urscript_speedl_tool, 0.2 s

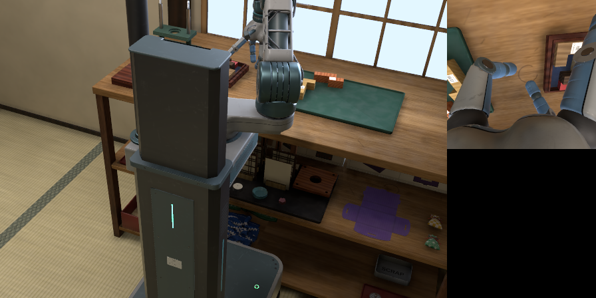R 141 853 1718, -5 100 -1, -25 -1 97, 30, tips 0 -25 157, 124 0 138, 0 24 157, -124 0 138. Base. Camera 1737, 2 59 81, 100 -3 0

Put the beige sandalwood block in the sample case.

speedl(in_tool([-0.154, -0.084, -0.009, 0.05, -0.05, -1.01]), a=5)
rq_move(207)
set_thumb([0.000, 0.000, 0.000])
set_index([0.000, 0.000, 0.000])
set_middle([0.000, 0.000, 0.000])
set_ring([0.000, 0.000, 0.000])
set_base([0.000, 0.000, 0.00])
